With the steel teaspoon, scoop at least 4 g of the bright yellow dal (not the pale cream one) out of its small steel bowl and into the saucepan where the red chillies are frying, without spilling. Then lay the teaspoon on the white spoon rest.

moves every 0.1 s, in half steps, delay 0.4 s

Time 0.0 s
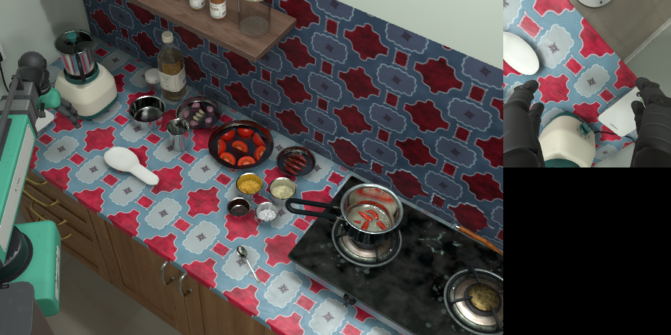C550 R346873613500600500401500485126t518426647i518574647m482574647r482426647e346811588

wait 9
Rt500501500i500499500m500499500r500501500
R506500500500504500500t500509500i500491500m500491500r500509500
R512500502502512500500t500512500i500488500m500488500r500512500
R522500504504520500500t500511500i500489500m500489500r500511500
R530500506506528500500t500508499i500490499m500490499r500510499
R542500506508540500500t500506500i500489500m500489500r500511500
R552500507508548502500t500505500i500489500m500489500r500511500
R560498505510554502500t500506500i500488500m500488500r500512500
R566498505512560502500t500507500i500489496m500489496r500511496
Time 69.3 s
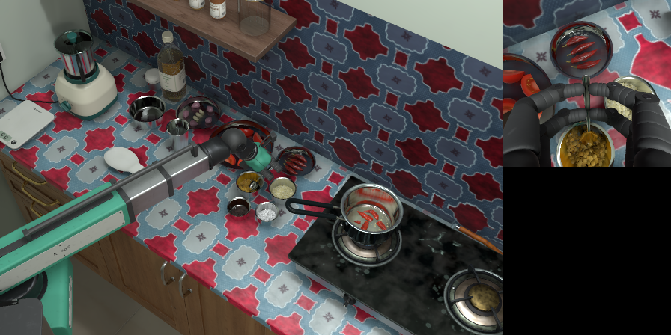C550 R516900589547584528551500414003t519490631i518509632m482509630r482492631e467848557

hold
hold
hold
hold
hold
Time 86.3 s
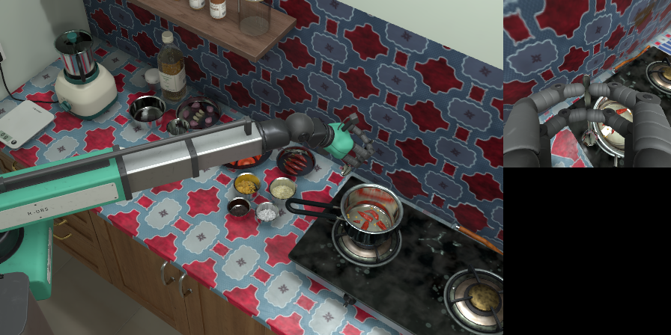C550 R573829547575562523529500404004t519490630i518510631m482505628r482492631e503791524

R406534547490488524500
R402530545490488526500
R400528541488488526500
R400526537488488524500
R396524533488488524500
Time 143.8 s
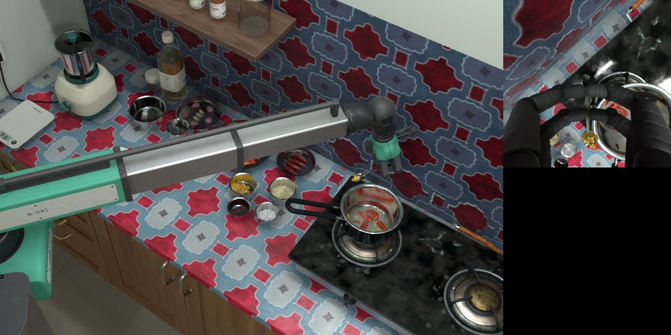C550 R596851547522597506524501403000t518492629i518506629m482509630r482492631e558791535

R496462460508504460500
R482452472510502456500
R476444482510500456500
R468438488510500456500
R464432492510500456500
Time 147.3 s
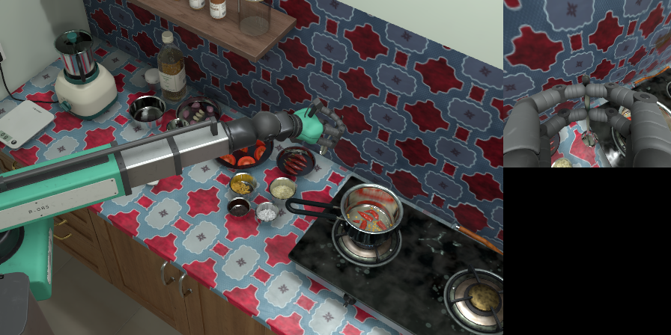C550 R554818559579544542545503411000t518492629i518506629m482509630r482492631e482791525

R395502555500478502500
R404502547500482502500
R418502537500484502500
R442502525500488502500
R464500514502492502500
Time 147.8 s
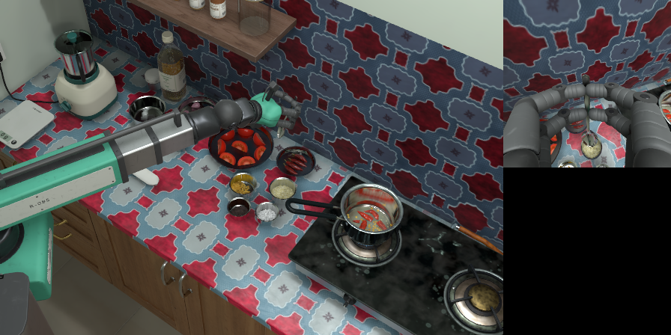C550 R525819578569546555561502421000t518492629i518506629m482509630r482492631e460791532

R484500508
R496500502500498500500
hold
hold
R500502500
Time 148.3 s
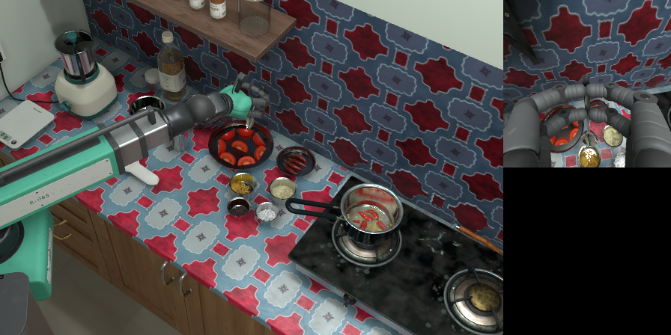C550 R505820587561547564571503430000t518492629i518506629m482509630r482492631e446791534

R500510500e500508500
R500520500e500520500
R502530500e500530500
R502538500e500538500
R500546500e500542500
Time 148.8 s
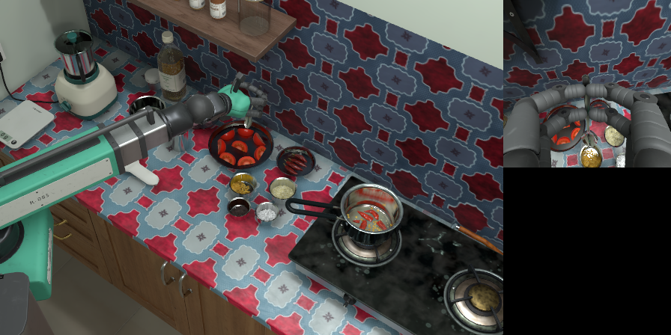C550 R504820587561547564572503430000t518492629i518506629m482509630r482492631e446791534

R498554500e502542502
R500554500e502542502
R500552500e502542502
R500550500e500542500
R500550500e500542500
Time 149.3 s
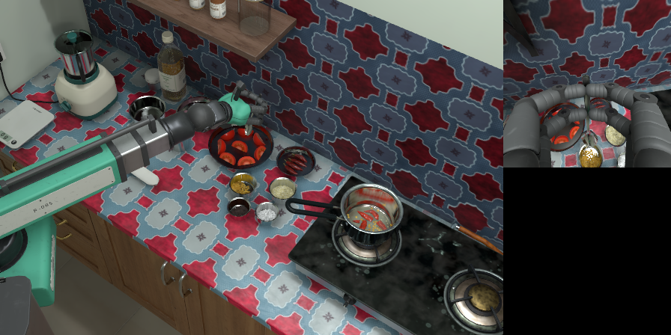C550 R505829587561547564572503430000t518492629i518506629m482509630r482492631e446800534

R500550500e500542500
R500548500e500542500
R500548500e500542500
R500548498e500542500
R500550498e500542500
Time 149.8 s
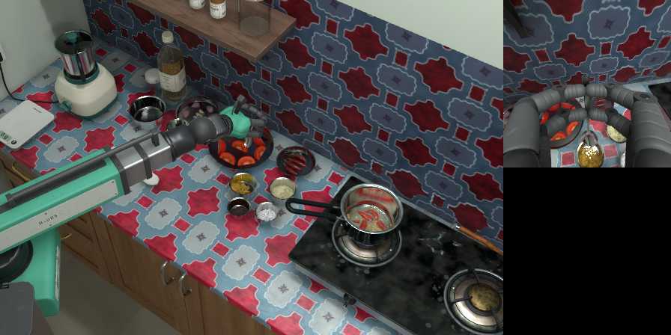C550 R505842587560548564572503430000t518492629i518506629m482509630r482492631e447813535

R500550500e500542502
R500546502e500542502
R500546500e500542500
R500550500e500542500
R500550500e502542502
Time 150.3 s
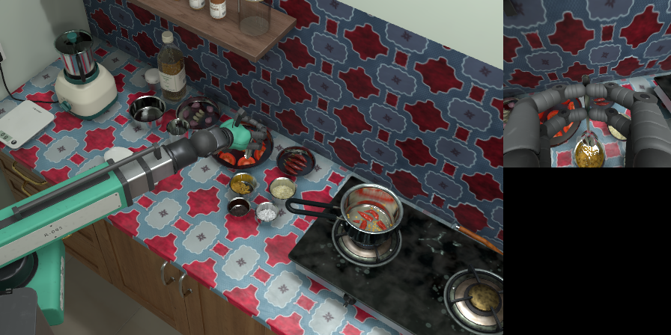C550 R505855587560548564571503430000t518492629i518506629m482509630r482492631e446825534

R500548500e500542500
R500546500e500542500
R500542500e498542500
R500536500e498540498
R500524500e498528498
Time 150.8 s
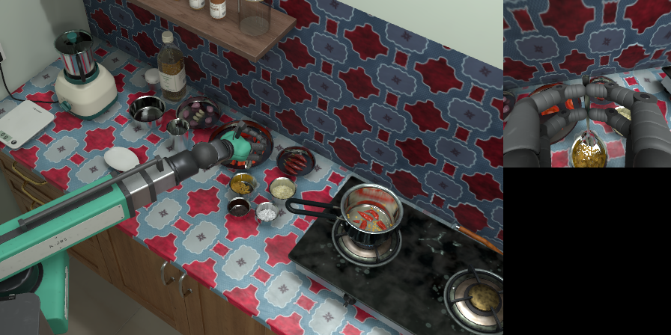C550 R505867587560548564572503430000t518492629i518506629m482509630r482492631e447838535

R500512500e500512500
hold
hold
hold
hold
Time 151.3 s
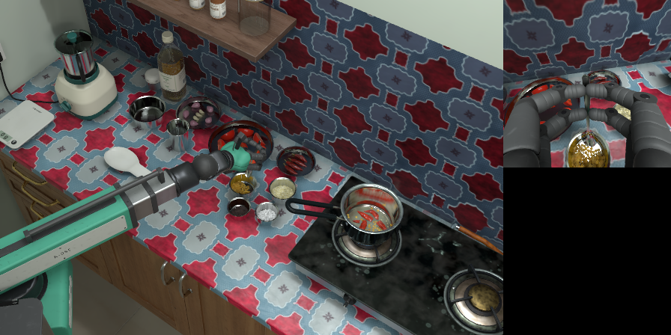C550 R505877587561546565572503430000t518492629i518506629m482509630r482492631e446849534

R506518504492500508500
R510538508484500514500
R516550514478500520500
R516554518474500524500
R516554516474500524500
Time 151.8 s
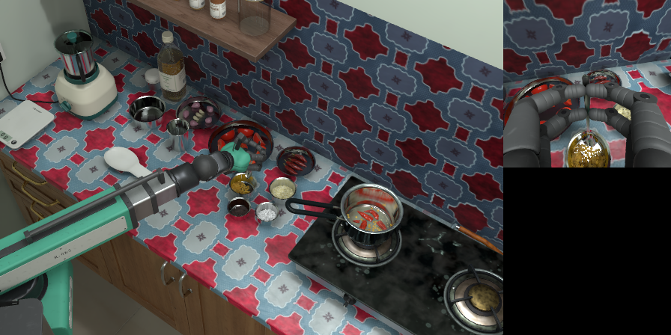C550 R505878587561547564572503430000t518492629i518506629m482509630r482492631e446849534

R512548514476500522500
R508540510480500518500
R506532506484500516500
R502524500486500514500
R498518498488500510500
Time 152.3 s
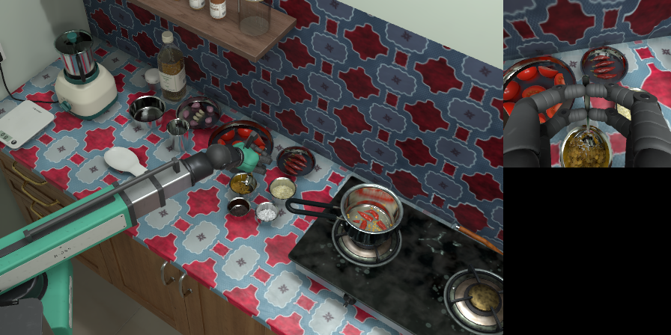C550 R508891591550569553571503430000t518492629i518506629m482509630r482492631e457848544

R492510494
R490502490498500502500
R490500488
R490500488
hold
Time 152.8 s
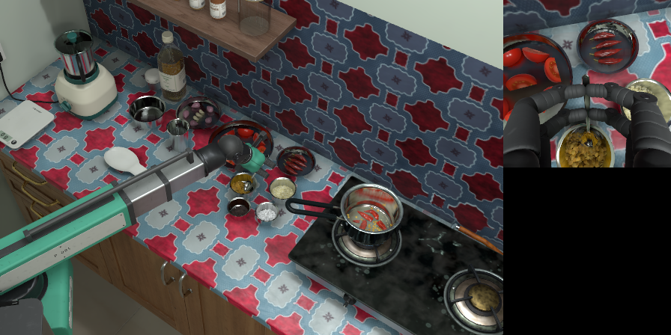C550 R509900592539582541571502429000t518492629i518506629m482509630r482492631e464849552

hold
hold
R500500500
hold
R496500496
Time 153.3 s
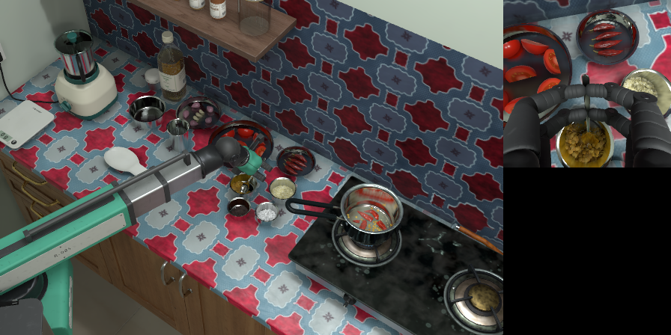C550 R506900589538583540571502429000t518491629i518506629m482509630r482492631e462849550

R492498492
R492498492
R494500494
R498500498
R502500502
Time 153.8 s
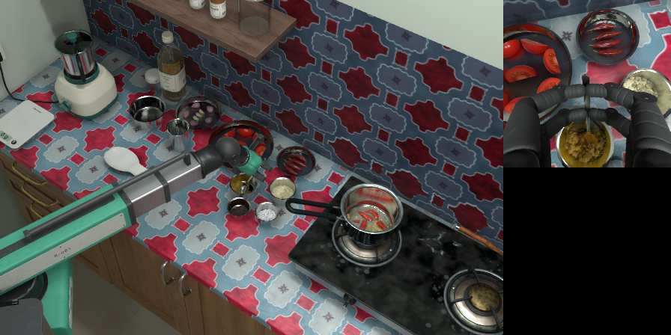C550 R506900589538583540571502429000t518491629i518506629m482509630r482492631e462849550

R508500508
R508500510
R502498502
R496498494
R492500492
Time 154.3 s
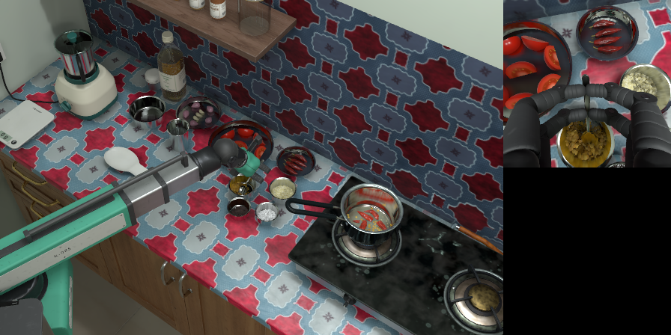C550 R505900587538583540571502429000t518491629i518506629m482509630r482492631e461849549

R492500492
R494500494
R496500496
R498502498498500502500
R500502500
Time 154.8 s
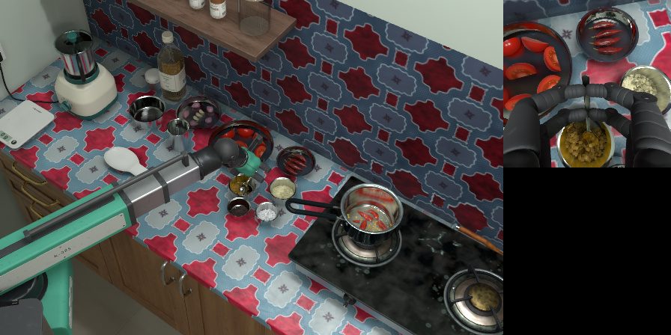C550 R505900588538583540571502429000t518491629i518506629m482509630r482492631e461849549

R504502504
R506500506
hold
hold
hold
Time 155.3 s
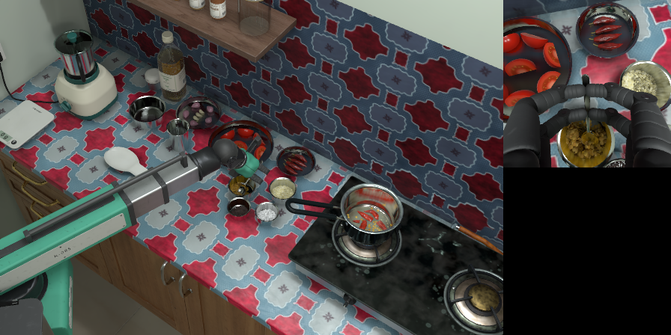C550 R504900587537584540571502429000t518491629i518506629m482509630r482492631e461849548

hold
hold
hold
hold
R500494500
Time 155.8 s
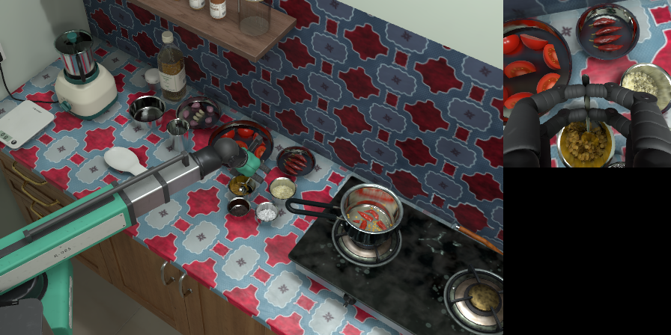C550 R505900587537584540571502429000t518491629i518506629m482509630r482492631e461849549

R500486500e500486500
R500476500e502476500
R500466500e502466500
R500456500e500460498
R500450500e498458496
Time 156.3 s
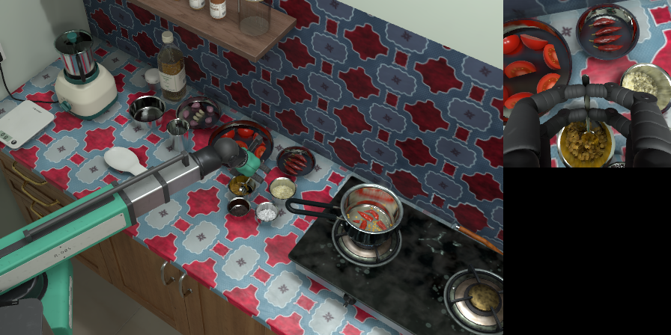C550 R505900587537584540571502429000t518492629i518506629m482509630r482492631e461848549

R500446500e496458496
R500446500e498458496
R500448500e498458498
R500450500e500458500
R500450500e500458500
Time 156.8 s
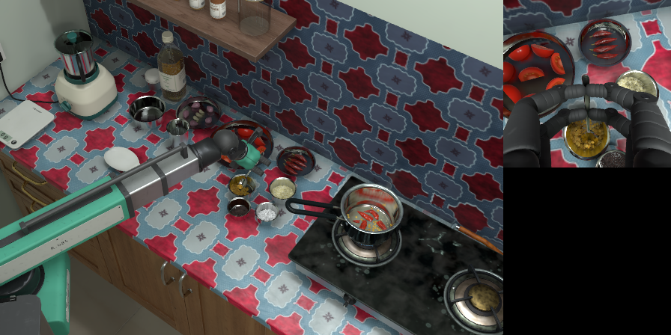C550 R505890587538583540571502429000t518492629i518506629m482509630r482492631e461839549

R500448500e500458498
R500448500e500458498
R500448500e500458500
R500450500e500458500
R500450500e500458500
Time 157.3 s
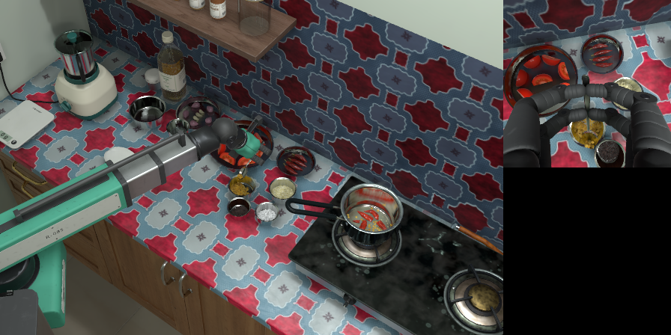C550 R505877587538583541571502429000t518492629i518506629m482509630r482492631e461826548

R500448500e500458500
R500450500e500458500
R500452500e500458500
R500450500e500458500
R500450500e498458500
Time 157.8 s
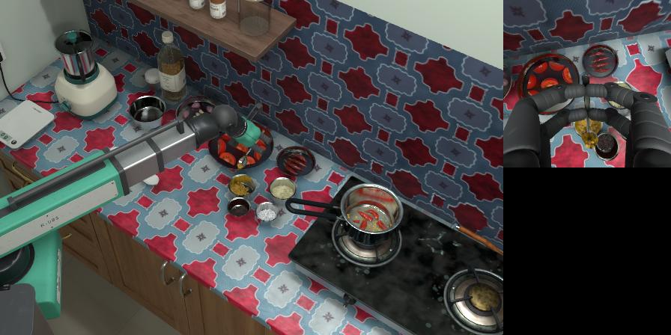C550 R505865587538583541571502429000t518492629i518506629m482509630r482492631e461814548

R500448500e498458498
R500450500e500458500
R500458500e504458504
R500468500e506464506
R500482500e502480502
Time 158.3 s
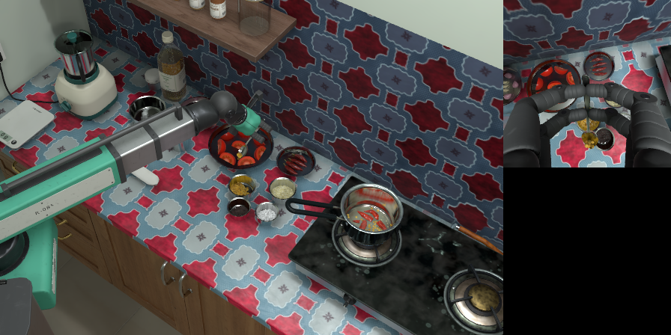C550 R505852587538583541571502429000t518492629i518506629m482509630r482492631e461801548

R500494500e500494500
hold
hold
R502504500498500502500
R506506500496502504500
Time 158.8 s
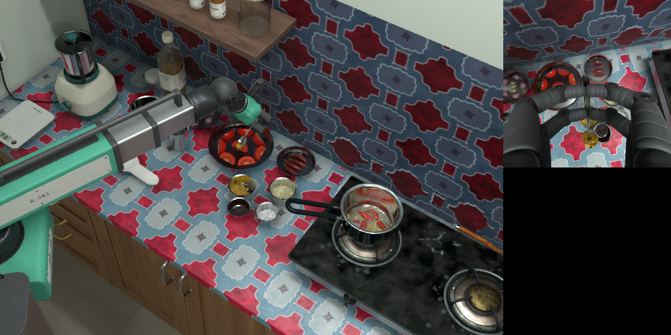C550 R505843587537584540571502429000t518492629i518506629m482509630r482492631e461791549

R510512498492502508500
R516516496488502512500
R528518492486504514500
R540518488484506514500
R554516483484506516500
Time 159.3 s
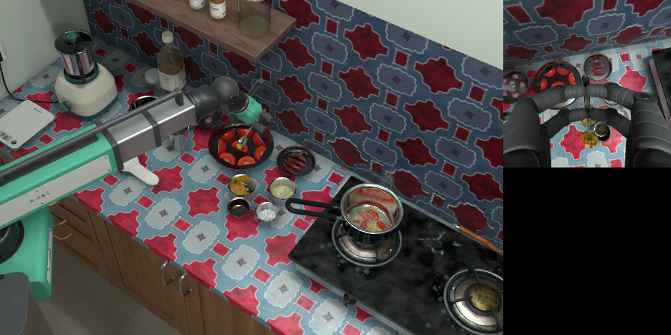C550 R506843587536585538570502429000t518492629i518506629m482509630r482492631e463791550

R566514479486508516500
R580512471488512512500
R588510467490512510500
R594508465492512510500
R600506463494514508500
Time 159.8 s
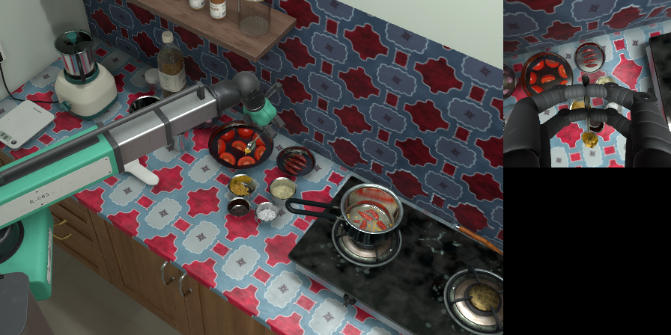C550 R515848584526593525567502426000t518492629i518506629m482509630r482492631e478791555

R600504461494516504500
R598502461496516502500
R600502459498516502500
R602500457498516502500
R602500455500518500500
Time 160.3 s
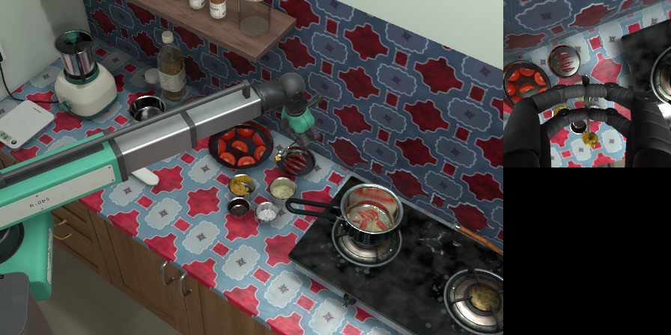C550 R539851575518597515558502418000t518492629i518506629m482509630r482492631e506791554

R600500451500518498500
R598500449500516498500
R597500447500516500500
R593500445500516500500
R589498443500516496500
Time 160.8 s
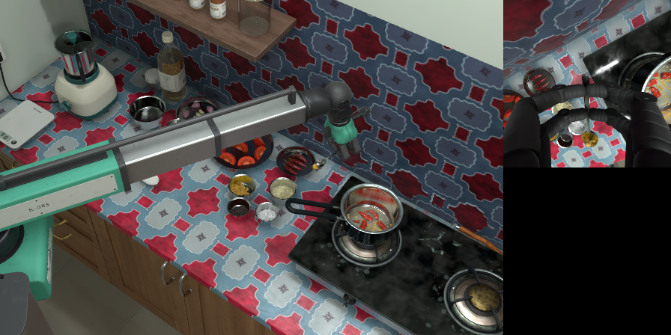C550 R568851563518598510543501410000t518492629i518506629m482509630r482492631e534791547

R577496443502516492500
R563494445504514486500
R545488448504512478500
R528480456506510472500
R510470466508506466500
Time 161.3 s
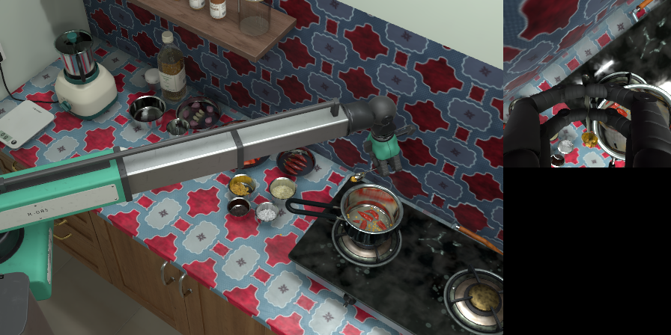C550 R595851548520598507529501404000t518492629i518506629m482509630r482492631e558791536

R496462474508504460500
R482452482510502456500
R474444488510502454500
R468438490510500454500
R464436492510500456500
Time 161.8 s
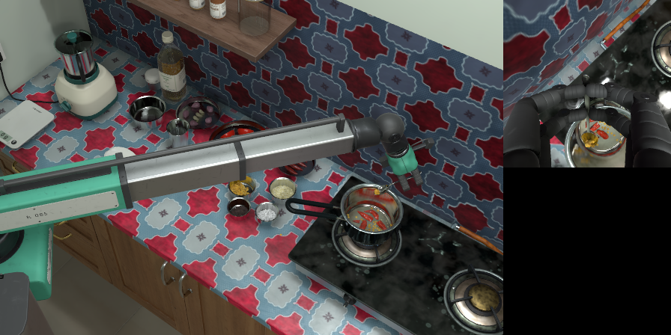C550 R607847535542590509519501402000t518492629i518506629m482509630r482492631e557791523

R462436492508500460500
R464440494506500464500
R470450494506500470500
R476460496506500478500
R484472498504500484500
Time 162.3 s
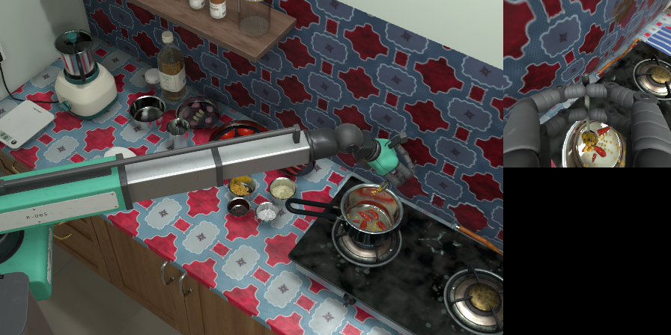C550 R600830531575564516518503402000t518492629i518506629m482509630r482492631e530791515

R490482498502500490500
hold
R498498500
hold
hold
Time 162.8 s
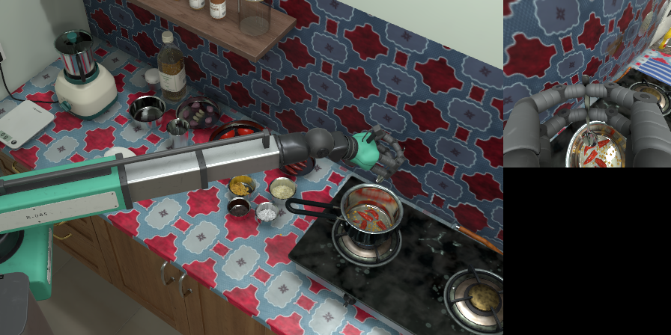C550 R593817530589543518519503402000t518492629i518506629m482509630r482492631e514791512

hold
hold
hold
hold
hold
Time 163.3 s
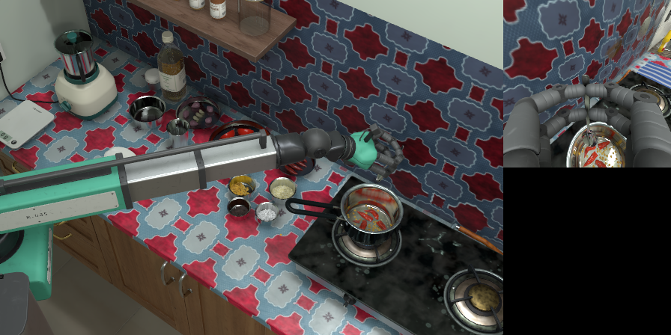C550 R592816530589541519519503402000t518492629i518506629m482509630r482492631e513791512

hold
R498500500
R492502508500498500500
R480502520
R460502538500496502500
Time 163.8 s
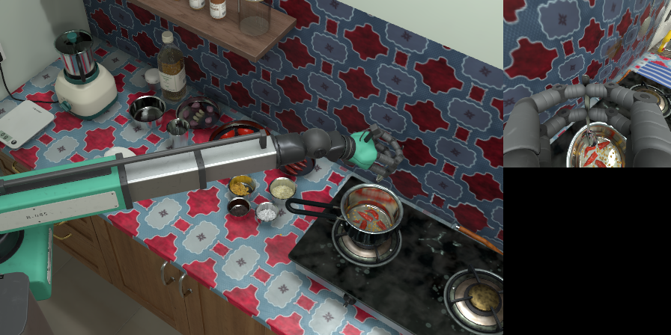C550 R592816530589541519519503402000t518492629i518506629m482509630r482492631e513791512

R443502555500494502500
R427504567500492502500
R417504573500490502500
R413504573500490502500
R411504571500492502500
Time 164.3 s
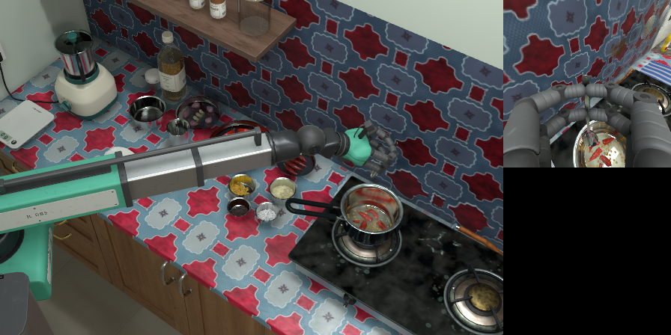C550 R587817534589541520521503402000t518492629i518506629m482509630r482492631e509791515

R409504567500492502500
R405504565500490502500
R403504561500490502500
R401506559500490502500
R399506555500490502500
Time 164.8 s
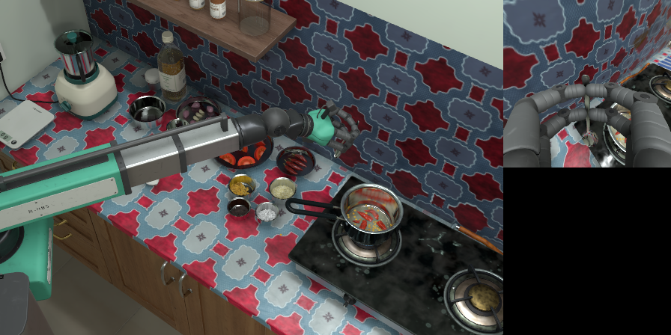C550 R564817554586543527528504404000t518492629i518506629m482509630r482492631e488791528

R398504549500490502500
R396504545500490502500
R396504543500490502500
R404504537500490502500
R418504529498492502500
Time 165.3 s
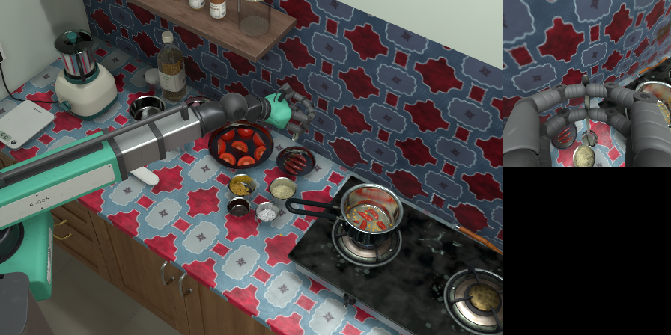C550 R536819571583545534537504407000t518492629i518506629m482509630r482492631e464791538

R442502519500494502500
R466502510
R486502504500498500500
R496500502500498500500
R500500500
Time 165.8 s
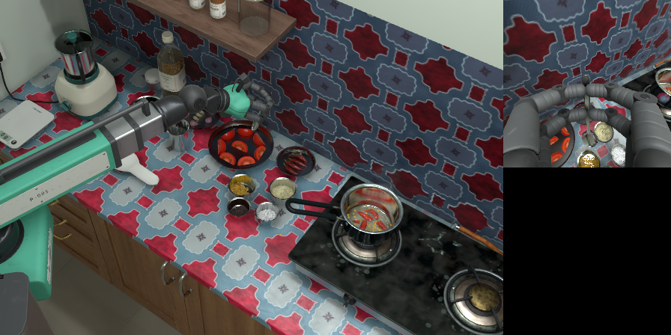C550 R509819582579546541544504410000t518492629i518506629m482509630r482492631e441791542

hold
hold
hold
R500502500
R500510500e500510500
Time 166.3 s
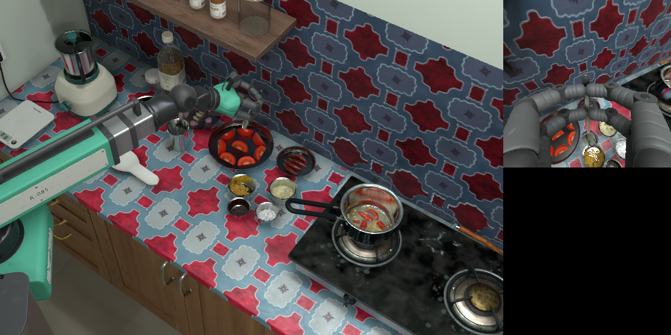C550 R504820583578546543546504411000t518492629i518506629m482509630r482492631e437791542

R500520500e500520500
R500530500e500530500
R500538500e500536500
R500546500e502542502
R500554500e502542502
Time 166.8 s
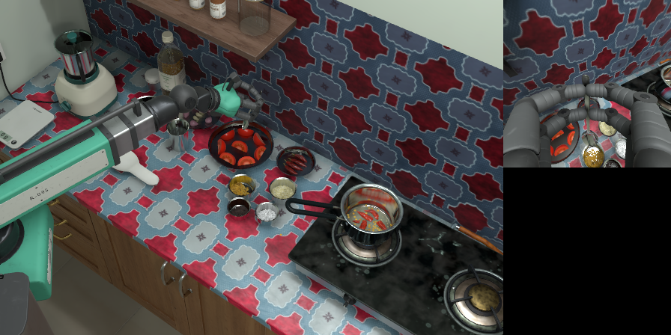C550 R504820583578547543546504411000t518492629i518506629m482509630r482492631e437792542

R500556500e504542502
R500552500e502542502
R500548500e500542500
R500550500e500542500
R500550500e500542500
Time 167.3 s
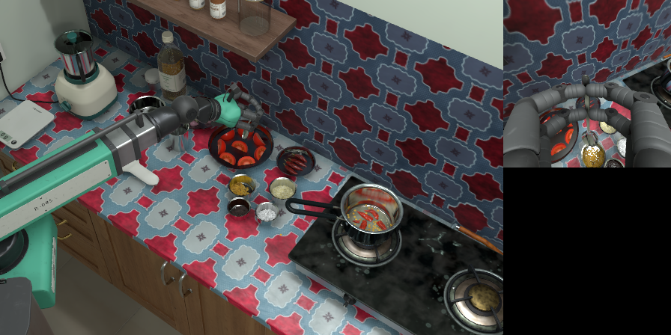C550 R504832583577547542546504411000t518492629i518506629m482509630r482492631e437802542

R500548500e500542500
R500548500e500542500
R500548500e500542500
R500548500e500542500
R500550500e500542500
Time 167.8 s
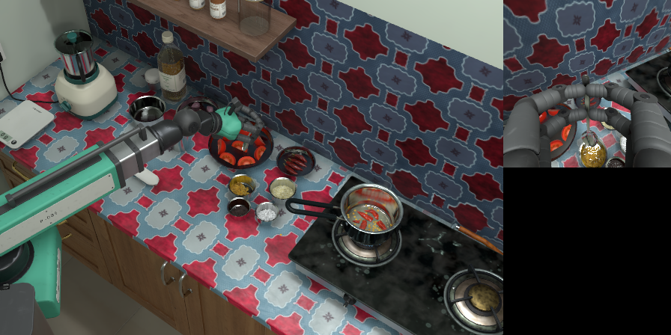C550 R504845583577548542546504411000t518492629i518506629m482509630r482492631e437815542

R500548500e500542500
R500548500e500542500
R500548500e500542500
R500548500e500542500
R500548500e500542500
